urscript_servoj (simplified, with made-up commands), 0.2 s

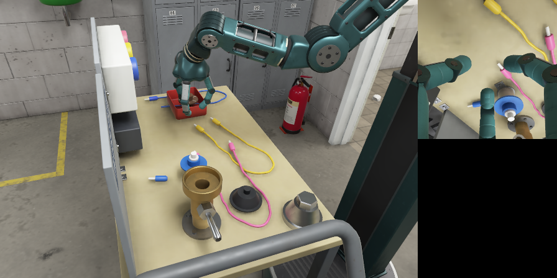R joints 25 29 76 -27 -74 -138, 523 -264 133, 0 0 -100, -39 92 -1, 44, tips 0 -30 152, 26 15 152, -26 15 152. Torso joints 817. Camera 781 454 583, -32 -73 -60, -92 39 3
servoj([0.4440, 0.5100, 1.3183, -0.4650, -1.2944, -2.4053])
rq_move(179)
set_thumb([0.000, -0.030, 0.152])
set_index([0.026, 0.015, 0.152])
set_middle([-0.026, 0.015, 0.152])
set_torso([0.817])

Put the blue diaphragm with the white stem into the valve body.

servoj([0.3286, 0.5007, 1.3349, -0.5149, -1.3558, -2.3089])
